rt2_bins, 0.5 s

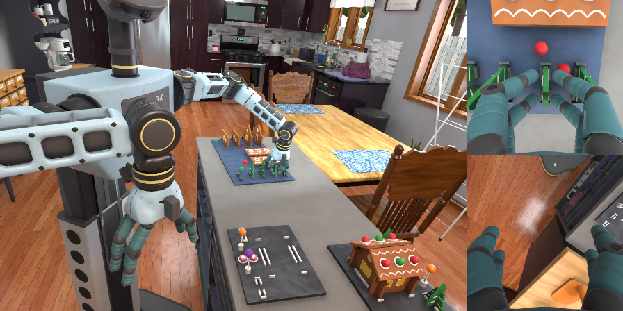R 331 -289 290, 0 0 -100, 36 93 0, 112, tips 19 -66 131, 19 66 131, -19 66 131, -19 -66 131. L 370 573 37, -16 21 -96, 80 60 0, 16, tips 19 16 131, 19 -16 131, -19 -16 131, -19 16 131. Base. Camera 557 -601 653, -29 86 -43, 93 35 8

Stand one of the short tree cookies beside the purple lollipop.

0 128 128 128 128 128 128 0 128 128 128 128 128 128 128 128 128 128 128 128 128 128 128 128 128 128 254 128 121 128 128 135 128 128 135 128 128 121 128 128 128 128
